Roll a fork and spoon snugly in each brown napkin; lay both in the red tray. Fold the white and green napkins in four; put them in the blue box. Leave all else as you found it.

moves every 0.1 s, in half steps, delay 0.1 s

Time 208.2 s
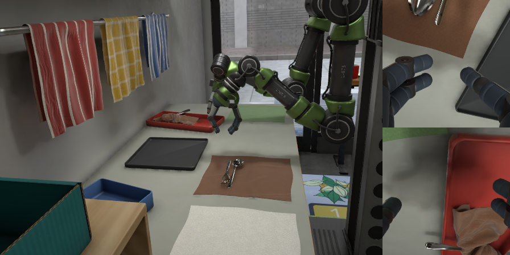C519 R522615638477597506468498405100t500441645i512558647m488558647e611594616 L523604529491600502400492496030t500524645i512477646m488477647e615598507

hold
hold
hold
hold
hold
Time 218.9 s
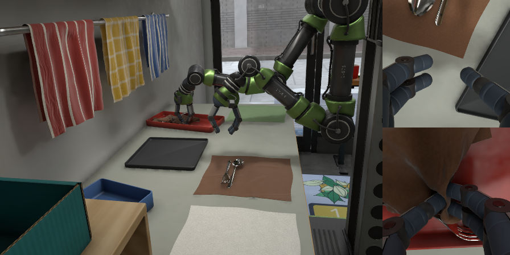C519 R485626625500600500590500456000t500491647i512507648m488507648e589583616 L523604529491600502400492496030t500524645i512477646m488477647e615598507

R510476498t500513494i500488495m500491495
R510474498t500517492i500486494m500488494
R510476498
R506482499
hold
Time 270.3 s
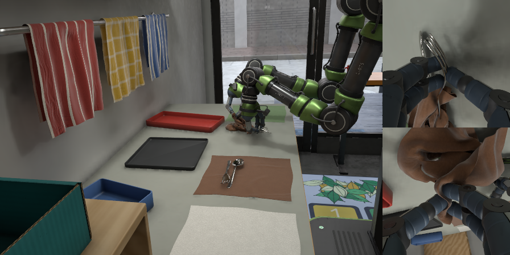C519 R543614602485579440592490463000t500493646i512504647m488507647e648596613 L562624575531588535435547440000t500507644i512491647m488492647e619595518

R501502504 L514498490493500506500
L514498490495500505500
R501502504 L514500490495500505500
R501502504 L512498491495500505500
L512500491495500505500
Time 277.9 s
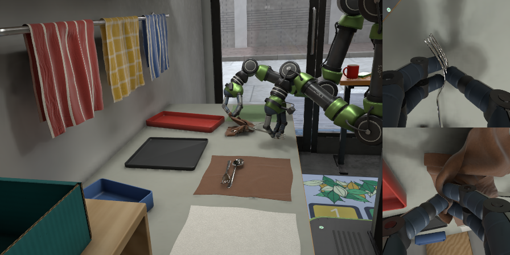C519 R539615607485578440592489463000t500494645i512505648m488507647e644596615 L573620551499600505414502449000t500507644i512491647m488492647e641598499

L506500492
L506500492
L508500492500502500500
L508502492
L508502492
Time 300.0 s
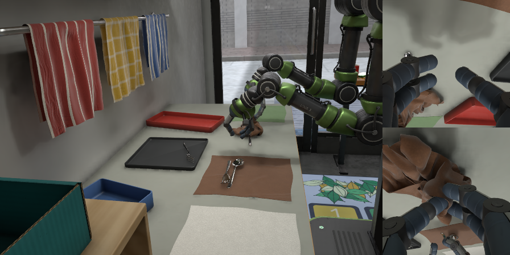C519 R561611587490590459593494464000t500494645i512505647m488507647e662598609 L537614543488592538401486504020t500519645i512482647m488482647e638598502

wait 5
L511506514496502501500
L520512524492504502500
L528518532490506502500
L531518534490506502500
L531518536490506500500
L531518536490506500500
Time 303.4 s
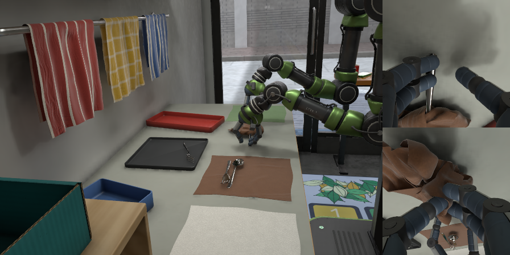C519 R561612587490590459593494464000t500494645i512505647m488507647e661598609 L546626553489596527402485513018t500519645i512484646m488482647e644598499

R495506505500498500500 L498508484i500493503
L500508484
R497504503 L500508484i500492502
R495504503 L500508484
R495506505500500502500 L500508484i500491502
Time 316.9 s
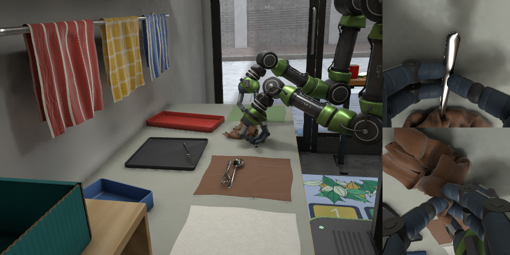C519 R553607583489591459594496467000t500494645i512505647m488507647e653597608 L554631557498599513402500482002t500509629i512490631m488490631e638598503

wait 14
Lt500492496i500506497m500506497
L502500501t500487491i500510494m500510494
Lt500484488i500513492m500513492
L502498501
hold
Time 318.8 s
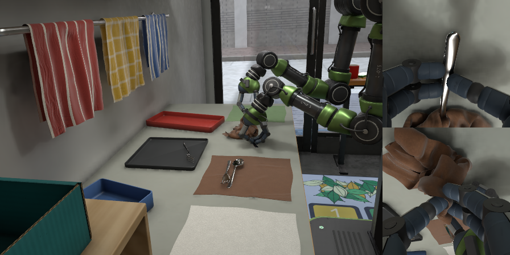C519 R553607583489591459594496467000t500494645i512505647m488507647e653597608 L554631557498599513402500482001t500509629i512490631m488491631e638598503

L502498501
Lm500513492
hold
hold
L503496503
L503494503
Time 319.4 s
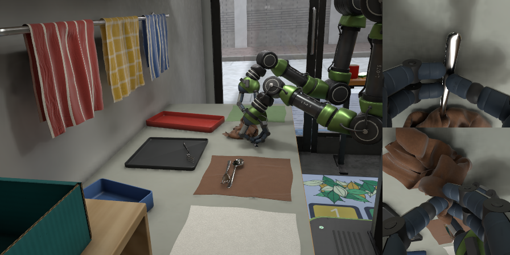C519 R553607583489591459594496467000t500494645i512505647m488507647e653597608 L554630557498599513402500482000t500508628i512491631m488491631e638598503

L503490503
L500490502
L500490502
L500490502
hold
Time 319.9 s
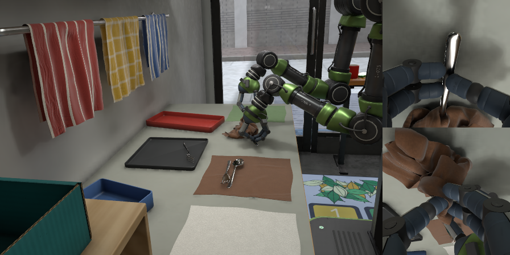C519 R553607583489591459594496467000t500494645i512505647m488507647e653597608 L554628557498599513402500482000t500508628i512491631m488491631e637598503

L502496501
hold
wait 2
R498506509
R495512515
R492514520
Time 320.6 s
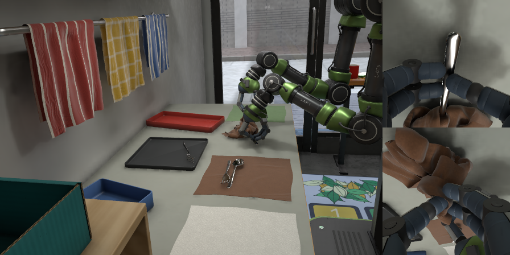C519 R553607583489591459594496467000t500494645i512505647m488507647e653597608 L554627557498599513402500482000t500508628i512491631m488491631e637598503

R491516523
R491516525
R491516523
R491516523
R491516523
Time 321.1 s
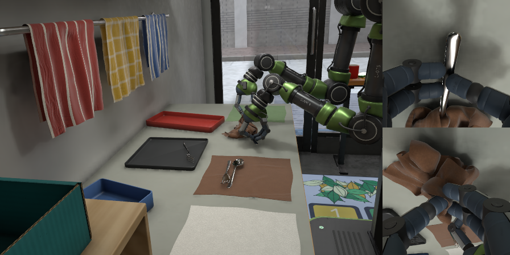C519 R551610587489590459594496467000t500494645i512505647m488507647e652597609 L554627557498599513402500482000t500508628i512491631m488491631e637598503

R492512520
R495508515
R499506513
R500504510
R500504510
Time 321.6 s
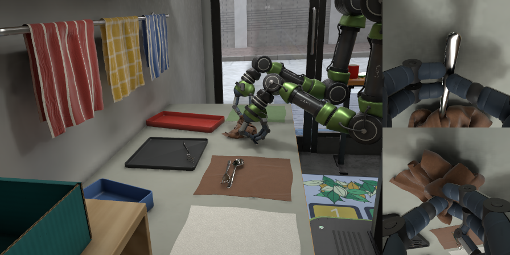C519 R549612590489590459594496467000t500494645i512505647m488507647e652597609 L554627557498599513402500482000t500508628i512491631m488491631e637598503

R500504510
R501504512
R501504512
R498504511
R498502511
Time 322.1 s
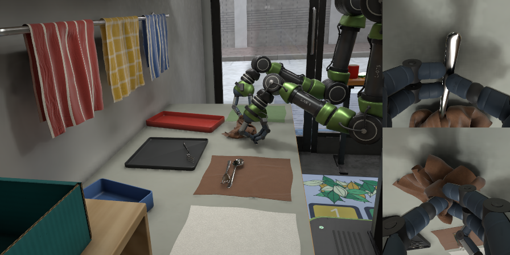C519 R549613592489590459594496467000t500494645i512505647m488507647e652597609 L554627557498599513402500482000t500508628i512491631m488491631e637598503

R498502511
R501502512
R501504512
R501504512
R500504510
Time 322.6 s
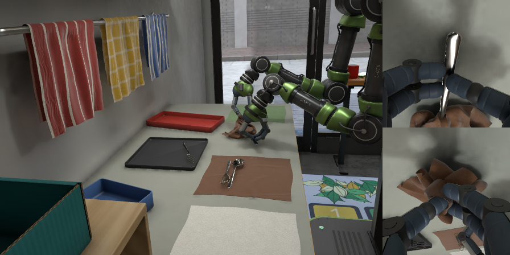C519 R549613594489590459594496467000t500494645i512505647m488507647e651597610 L554627557498599513402500482000t500508628i512491631m488491631e637598503

R500504510
R500504510
R499504513
R499502513
R499502513
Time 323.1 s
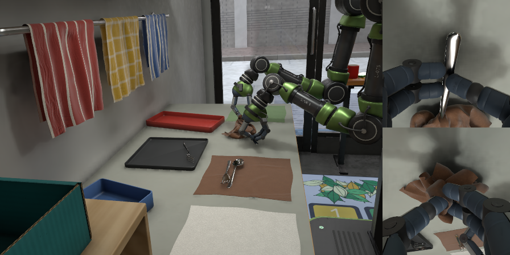C519 R548614596489590459594496467000t500494645i512505647m488507647e651597610 L554627557498599513402500482000t500508628i512491631m488491631e637598503

hold
hold
hold
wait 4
R501502506
R502502508
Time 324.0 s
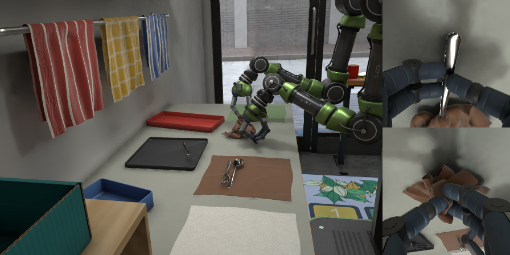C519 R548614597489590459594496467000t500494645i512505647m488507647e651597610 L554627557498599513402500482000t500508628i512491631m488491631e637598503

R500502510
R500502510
R501500512
R501500512
R501500512
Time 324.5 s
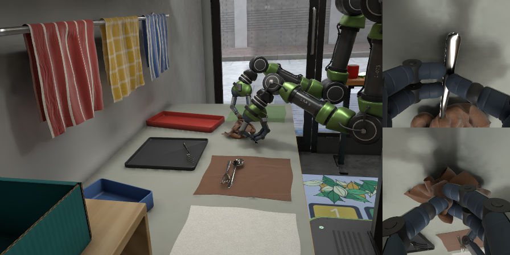C519 R548614598490590458594496467000t500494645i512505648m488507647e651597610 L554627557498599513402500482000t500508628i512491631m488491631e637598503

R501500512
R501502512
R501502512
R499500513
R499500513
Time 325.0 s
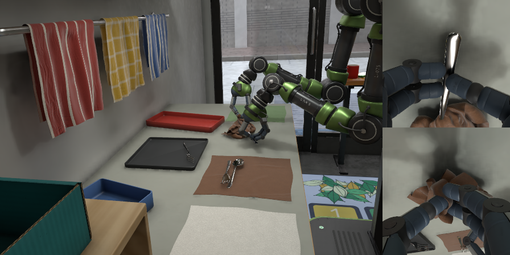C519 R548615600490590458594496467000t500494645i512505648m488507647e650597611 L554627558498599513402500482000t500508628i512491631m488491631e637598503

R501500512
R501502512
R501502512
R501502512
R501500514
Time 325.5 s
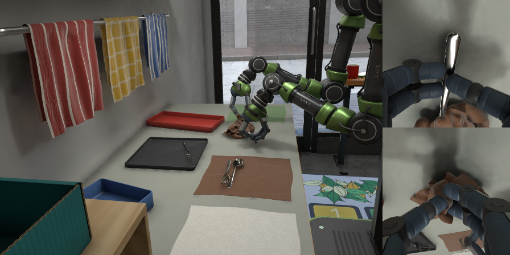C519 R547615601490590458594496467000t500494645i512505648m488507647e650597611 L554627558498599513402500482000t500508628i512491631m488491631e637598503

R499500515
R499500515
R499500515 L503504497500500500500
hold
hold
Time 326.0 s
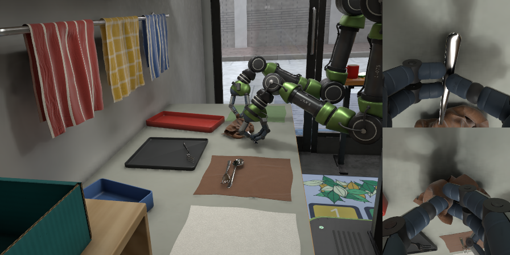C519 R547615603489590459594496467000t500494645i512505648m488507647e650597611 L554627557498599513402500482000t500508628i512491631m488491631e637598503

L502500501
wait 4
L502502500
L503500495
L504500493
L504500493
L504502493
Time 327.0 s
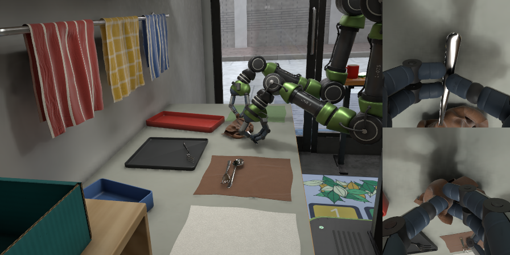C519 R547615603489590459594496467000t500494645i512505648m488507647e650597611 L554627557498599514402500482000t500508628i512491631m488491631e637598503

L504502493
L504502491
L504500491
L504500491
L504502491
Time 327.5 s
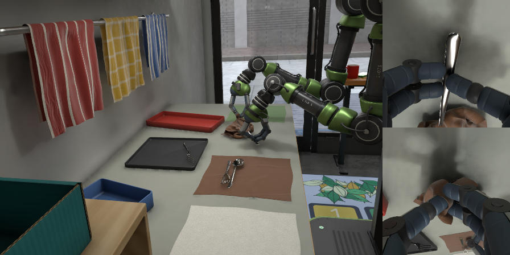C519 R547615603490590458594496467000t500494645i512505648m488507647e650597611 L555627555498599514402500482000t500508628i512491631m488491631e638598502

L506502490
L506502490
L506502490
L504502489
L504502489
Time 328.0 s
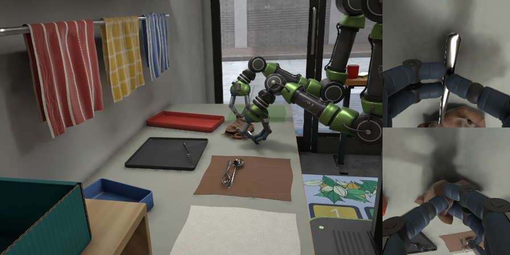C519 R547615603490590458594496467000t500494645i512505648m488507647e650597611 L555627554498599514402500482000t500508628i512491631m488491631e639598501

L505502488
L505502488
L506502490
L505502488
L505502488
